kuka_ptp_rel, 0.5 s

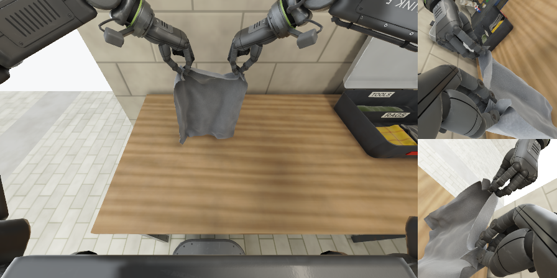R joints 120 44 -101 97 -56 55 148, 521 -81 342, 18 7 -98, 19 98 10, 0, tips 13 37 102, 20 47 105, 4 45 104, -8 36 47, -18 35 43. L joints 106 43 -83 96 115 -64 -29, 520 73 342, 17 -7 -98, -16 98 -10, 0, tips 15 -37 102, 21 -49 105, 4 -48 104, -8 -36 47, -18 -35 43. Torso joints 706. Base. Head 0 52. Camera 130 0 549, 61 0 -79, 0 -100 0

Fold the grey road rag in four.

R: PTP_REL {A1 4.83, A2 7.16, A3 -1.36, A4 13.30, A5 1.05, A6 -0.93, A7 5.94}
L: PTP_REL {A1 0.78, A2 5.00, A3 1.84, A4 12.45, A5 1.76, A6 0.29, A7 6.15}
